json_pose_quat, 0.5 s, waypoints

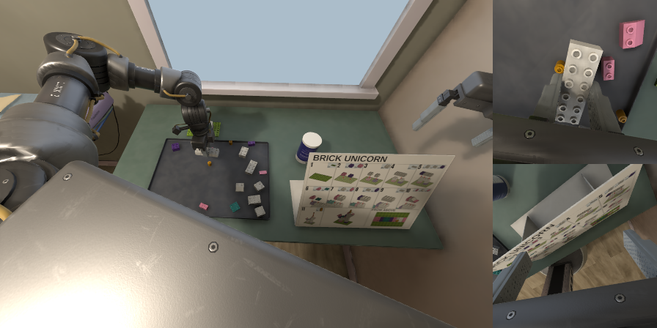R 543 -286 387, 0 0 -100, 0 -100 0, 110. L 457 352 83, -1 0 -100, 97 26 -1, 30. Head 23 58. Camera 113 28 694, 48 20 -85, 39 -92 0
{"right": {"position": [0.543, -0.286, 0.387], "rotation": [0.000, 1.000, 0.000, 0.000], "gripper": 0.110}, "left": {"position": [0.457, 0.352, 0.083], "rotation": [0.003, -0.610, -0.792, 0.003], "gripper": 0.030}, "head": [0.400, 1.019]}

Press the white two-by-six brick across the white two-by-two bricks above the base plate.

{"right": {"position": [0.543, -0.287, 0.387], "rotation": [0.000, 1.000, -0.008, 0.000]}, "left": {"position": [0.581, 0.447, 0.095], "rotation": [0.001, -0.606, -0.795, -0.003], "gripper": 0.025}, "head": [0.387, 1.018]}
